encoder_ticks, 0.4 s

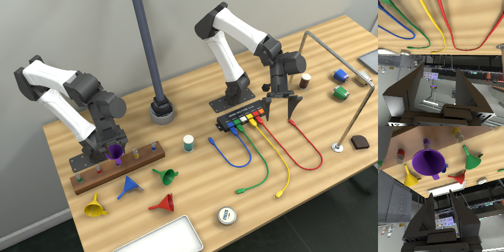R joints 32 -46 125 72 106 33, 198 -242 162, 54 1 -84, 7 100 6, 38. L joints -25 -38 139 40 56 -38, 298 330 123, 71 -29 -64, 42 91 5, 75. Camera 839 -320 1076, -54 29 -79, 47 88 0
2413,1527,3471,2862,3255,2423,38,1766,1620,3631,2498,2685,1610,75

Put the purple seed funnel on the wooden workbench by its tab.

2440,1527,3471,2863,3261,2451,38,1766,1620,3631,2498,2685,1610,75
